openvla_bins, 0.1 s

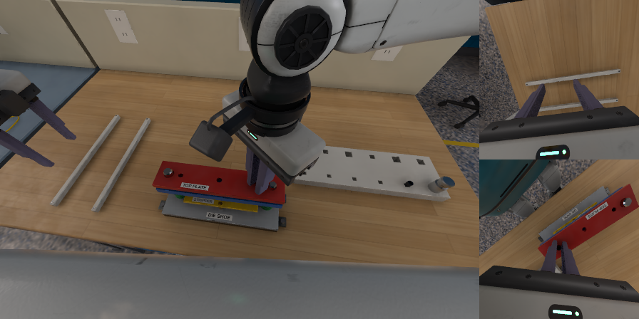R 34 44 346, 0 56 83, -61 -66 44, 12. L -449 -28 453, 0 56 83, 14 -82 55, 73. Camera 449, 0 -56 -83

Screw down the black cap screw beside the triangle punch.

128 127 129 128 152 164 18 128 128 128 128 128 128 145
